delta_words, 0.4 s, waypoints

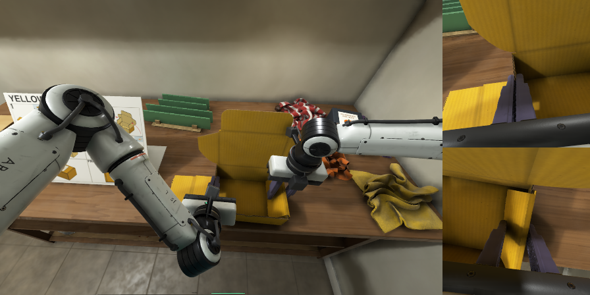R 176 493 235, -6 100 1, 99 6 -9, 34. L -19 482 279, 8 52 85, 100 0 -9, 2. Base. Head 0 49. Camera 536, 0 75 66, 100 0 0

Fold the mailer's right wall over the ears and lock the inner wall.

R right 3 down 20 tipnear 1 tipright 7 close 1 L right 1 down 5 near 1 tipnear 1 close 2 B500500500 E501500
